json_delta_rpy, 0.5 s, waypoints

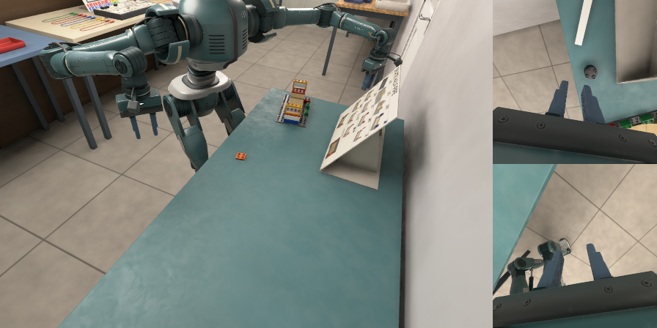R 269 -423 151, 0 0 -100, -28 -96 0, 38. L 449 515 114, -1 0 -100, 0 -100 0, 23. Base. Camera 955 -654 632, -55 51 -66, 65 76 5

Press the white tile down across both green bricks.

{"right": {"position": {"x": 0.0, "y": 0.2, "z": 0.1}}, "left": {"position": {"x": 90.5, "y": 21.2, "z": -57.3}, "rotation": {"roll": 0.1, "pitch": -0.8, "yaw": 0.0}}, "base": {"forward": 0.0, "left": -0.2, "turn_left": 0.0}}
